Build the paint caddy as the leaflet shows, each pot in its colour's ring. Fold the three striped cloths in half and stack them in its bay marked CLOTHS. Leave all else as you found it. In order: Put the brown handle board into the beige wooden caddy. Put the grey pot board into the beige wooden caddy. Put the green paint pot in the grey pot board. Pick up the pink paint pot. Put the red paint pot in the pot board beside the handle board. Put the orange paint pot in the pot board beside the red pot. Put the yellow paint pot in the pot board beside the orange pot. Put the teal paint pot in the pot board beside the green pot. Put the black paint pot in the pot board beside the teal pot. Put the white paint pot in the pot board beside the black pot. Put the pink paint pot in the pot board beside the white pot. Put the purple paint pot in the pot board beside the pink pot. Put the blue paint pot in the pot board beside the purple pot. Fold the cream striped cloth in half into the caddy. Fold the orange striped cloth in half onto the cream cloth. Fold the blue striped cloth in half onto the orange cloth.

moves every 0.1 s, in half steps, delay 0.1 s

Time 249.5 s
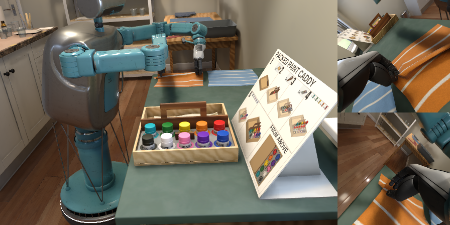C525 R481620632500600502505498600014t515533624i521562625m504562625e479573535 L529619623500600501505499600000t512455622i522445626m504438624e482574695

R498500488t500493500i500507500m500507500
R498500488502500500500t500497500i500503500m500503500
R496500490t500492500i500508500m500508500
R496502490t500498500i500502500m500502500
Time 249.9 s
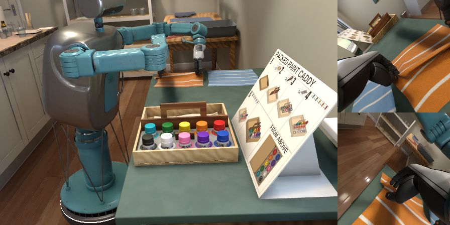C525 R480620630500600503505497600027t515526624i521567625m504568625e479572532 L529619623500600501505499600000t512455622i522445626m504438624e482574695

R499504492t500493500i500507500m500507500 L500500500
R499504492t500489500i500510500m500510500
Rt500487500i500513500m500513500
hold
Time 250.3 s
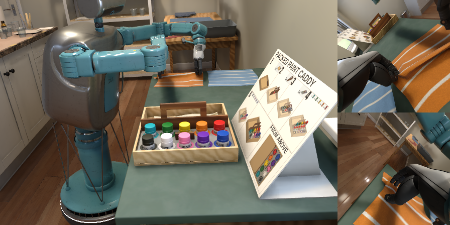C525 R480620628500600503505497600041t515519624i521575625m504575625e479573530 L529619623500600501505499600000t512455622i522445626m504438624e482574695

hold
hold
hold
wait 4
R501500492502502500500t500504500i500497500m500498500
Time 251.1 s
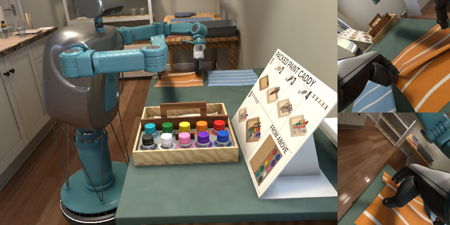C525 R480620628500600503505497600060t515510624i521584625m504584625e479573530 L529619623500600501505499600000t512455622i522445626m504438624e482574695

R501500482502504500500t500507500i500492500m500492500 L498500500
R503502471500506500500i500490500m500489500
R504504465500508500500t500505500i500495500m500495500
R506506461500508500500t500504500i500496500m500496500
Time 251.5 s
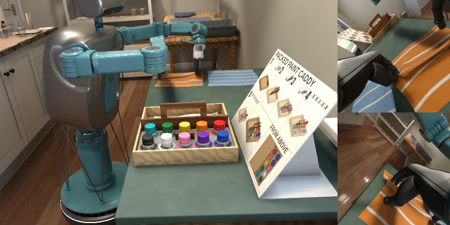C525 R480621624500600504508496600048t515515624i521577625m504578625e479573526 L529619623500600501505499600000t511455622i522445626m504438624e482574695

R505508459500508500500
R504510465500506500500t500499500i499500500m500500501
R501512471500504500500t501507499i499495499m500498500
R501512482t500501500i500499500m500499500
